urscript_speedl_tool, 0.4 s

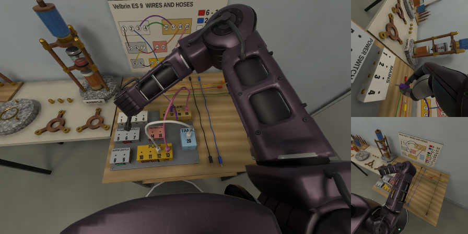R -163 418 337, 26 84 47, -87 0 49, 1, tips 14 30 104, 15 49 105, 6 38 53, -9 36 47, -18 35 42. Base. Head -5 57. Camera 518, 0 84 54, 100 0 0

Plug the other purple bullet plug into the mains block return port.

speedl(in_tool([0.051, 0.001, -0.028, -0.23, -0.62, -0.25]), a=5)
rq_move(255)
set_thumb([0.000, 0.000, 0.000])
set_index([0.000, 0.000, 0.000])
set_middle([0.000, 0.000, 0.000])
set_ring([0.000, 0.000, 0.000])
set_little([0.000, 0.000, 0.000])
set_base([0.000, 0.000, 0.000])
set_head([0.00, 0.00])
